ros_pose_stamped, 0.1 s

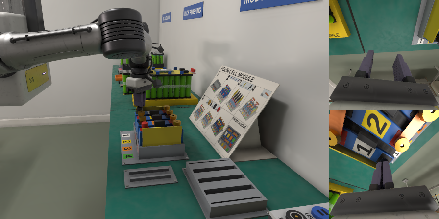R 452 -6 893, 0 1 -100, -68 -73 0, 2. L 460 200 989, 0 0 -100, -20 -98 0, 46. Base. Camera 413 -902 1164, 15 94 -32, 99 -15 2
right_pose: {position: {x: 0.4519, y: -0.0064, z: 0.8929}, orientation: {x: -0.930, y: 0.367, z: 0.002, w: 0.002}}
right_gripper: {position: 0.0018}
left_pose: {position: {x: 0.4599, y: 0.1995, z: 0.9891}, orientation: {x: -0.995, y: 0.101, z: -0.002, w: 0.000}}
left_gripper: {position: 0.0459}
base: {forward: 0.0000, left: 0.0000, turn_left: 0.000}

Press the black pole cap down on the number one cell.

right_pose: {position: {x: 0.4520, y: -0.0064, z: 0.8909}, orientation: {x: -0.930, y: 0.367, z: 0.002, w: 0.002}}
right_gripper: {position: 0.0059}
left_pose: {position: {x: 0.4599, y: 0.1993, z: 0.9892}, orientation: {x: -0.995, y: 0.101, z: -0.002, w: 0.000}}
